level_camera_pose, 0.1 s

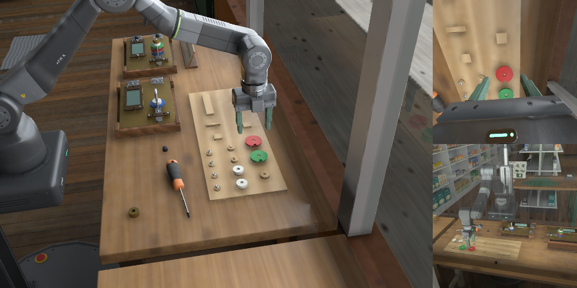R 71 757 1052, 0 100 0, 99 0 17, 68. Base. Camera 815, -3 61 79, 100 4 0
R518689513500600500599500517068 B500500500

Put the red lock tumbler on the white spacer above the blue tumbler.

R518691513500600500599500517068
